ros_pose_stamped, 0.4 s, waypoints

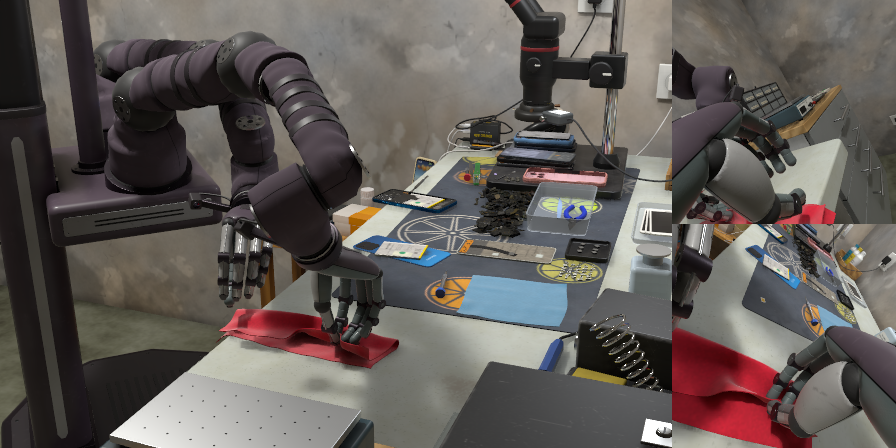R 208 -778 19, 0 3 -100, 86 51 2, 0, tips 15 36 140, 22 47 142, 3 42 140, -12 43 136, -27 44 121. L 85 -669 57, -31 -56 -77, 17 77 -62, 26, tips 15 -22 140, 21 -63 141, 4 -63 141, -13 -63 136, -27 -66 121. Camera -153 -1778 564, 32 88 -34, 94 -35 -3
right_pose: {position: {x: 0.2081, y: -0.7778, z: 0.0194}, orientation: {x: -0.494, y: -0.869, z: -0.012, w: 0.005}}
right_gripper: {position: 0.0000}
right_thumb: {thumb_x: 0.0153, thumb_y: 0.0364, thumb_z: 0.1402}
right_index: {index_x: 0.0216, index_y: 0.0465, index_z: 0.1418}
right_middle: {middle_x: 0.0032, middle_y: 0.0425, middle_z: 0.1402}
right_ring: {ring_x: -0.0123, ring_y: 0.0425, ring_z: 0.1361}
right_little: {little_x: -0.0275, little_y: 0.0444, little_z: 0.1208}
left_pose: {position: {x: 0.0854, y: -0.6693, z: 0.0566}, orientation: {x: -0.134, y: -0.932, z: 0.315, w: 0.119}}
left_gripper: {position: 0.0259}
left_thumb: {thumb_x: 0.0146, thumb_y: -0.0217, thumb_z: 0.1397}
left_index: {index_x: 0.0213, index_y: -0.0626, index_z: 0.1406}
left_middle: {middle_x: 0.0038, middle_y: -0.0626, middle_z: 0.1406}
left_ring: {ring_x: -0.0126, ring_y: -0.0630, ring_z: 0.1361}
left_little: {little_x: -0.0273, little_y: -0.0658, little_z: 0.1206}

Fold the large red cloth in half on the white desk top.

right_pose: {position: {x: 0.1933, y: -0.7922, z: 0.0208}, orientation: {x: -0.494, y: -0.869, z: -0.025, w: -0.006}}
right_gripper: {position: 0.0003}
right_thumb: {thumb_x: 0.0168, thumb_y: 0.0588, thumb_z: 0.1317}
right_index: {index_x: 0.0192, index_y: 0.0330, index_z: 0.1351}
right_middle: {middle_x: 0.0040, middle_y: 0.0372, middle_z: 0.1372}
right_ring: {ring_x: -0.0123, ring_y: 0.0433, ring_z: 0.1361}
right_little: {little_x: -0.0275, little_y: 0.0452, little_z: 0.1208}
left_pose: {position: {x: 0.0852, y: -0.6693, z: 0.0566}, orientation: {x: -0.134, y: -0.932, z: 0.315, w: 0.119}}
left_gripper: {position: 0.0257}
left_thumb: {thumb_x: 0.0148, thumb_y: -0.0219, thumb_z: 0.1397}
left_index: {index_x: 0.0212, index_y: -0.0626, index_z: 0.1406}
left_middle: {middle_x: 0.0038, middle_y: -0.0627, middle_z: 0.1406}
left_ring: {ring_x: -0.0125, ring_y: -0.0631, ring_z: 0.1360}
left_little: {little_x: -0.0273, little_y: -0.0659, little_z: 0.1205}
